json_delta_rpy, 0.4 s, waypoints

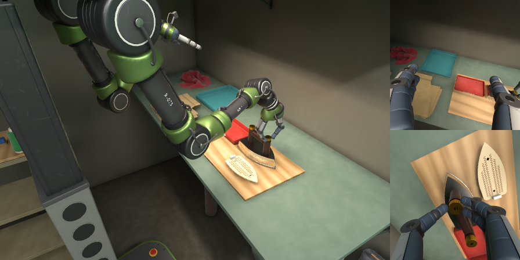R 630 -204 1044, -1 0 -100, -90 44 1, 23, tips 0 -21 145, 12 19 147, -12 19 147. L 549 223 1359, 82 0 -58, 0 -100 1, 126, tips 0 75 145, 12 -74 147, -12 -74 147. Base. Camera -109 -708 1646, 49 68 -55, 79 -61 -4

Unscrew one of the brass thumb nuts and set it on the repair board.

{"right": {"position": {"x": -0.1, "y": -1.0, "z": 0.0}, "rotation": {"roll": 0.0, "pitch": -0.3, "yaw": -58.4}, "grip": 0.14, "thumb": {"thumb_x": 0.0, "thumb_y": 2.1, "thumb_z": 1.0}, "index": {"index_x": 0.0, "index_y": -4.0, "index_z": 0.1}, "middle": {"middle_x": 0.0, "middle_y": -3.5, "middle_z": -0.1}}, "left": {"position": {"x": 0.5, "y": 0.1, "z": -0.2}}, "base": {"forward": 0.1, "left": 0.0, "turn_left": 0.0}}
